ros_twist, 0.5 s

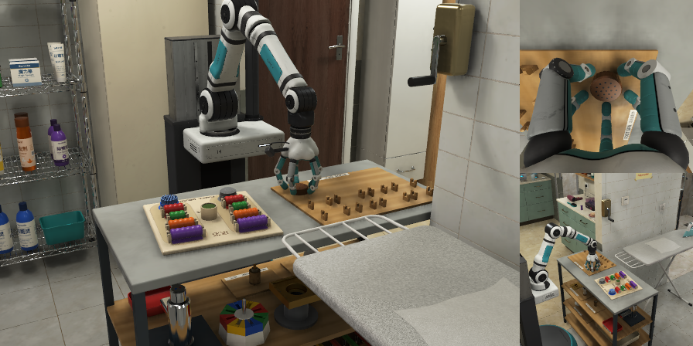R 566 47 29, 0 0 -100, -60 80 0, 64, tips 0 -40 147, 38 -12 147, 23 32 147, -23 32 147, -38 -12 147. Base. Camera 1829 -682 598, -85 40 -34, 43 90 0

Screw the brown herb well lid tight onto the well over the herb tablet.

twist: {linear: {x: -0.001, y: -0.002, z: -0.004}, angular: {x: 0.00, y: 0.00, z: 0.00}}
gripper: {position: 0.063}
thumb: {thumb_x: 0.000, thumb_y: 0.000, thumb_z: 0.000}
index: {index_x: 0.000, index_y: 0.000, index_z: 0.000}
middle: {middle_x: 0.000, middle_y: 0.000, middle_z: 0.000}
ring: {ring_x: 0.000, ring_y: 0.000, ring_z: 0.000}
little: {little_x: 0.000, little_y: 0.000, little_z: 0.000}
cmd_vel: {linear: {x: 0.000, y: 0.000}, angular: {z: 0.000}}
